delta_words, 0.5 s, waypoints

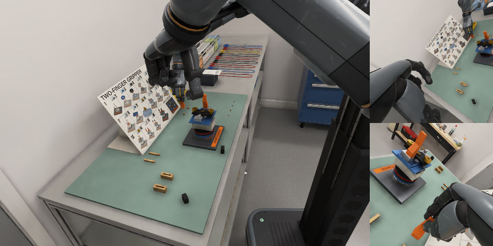R -63 535 1029, -1 100 -4, -17 -4 -98, 2, tips 17 36 123, 24 55 125, 6 54 124, -14 43 57. L -30 197 400, 0 100 0, 65 0 -76, 32, tips 17 -13 109, 27 -79 110, 6 -44 75, -13 -40 67. Base. Camera 660, -5 55 83, 100 9 0

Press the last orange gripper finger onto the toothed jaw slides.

R right 2 up 22 near 56 ccw 37 tipright 1 close 2t505530486i498481491m500488493r500500500 L near 1 open 1t500501500i500500500m500500500r500500500 B500500500
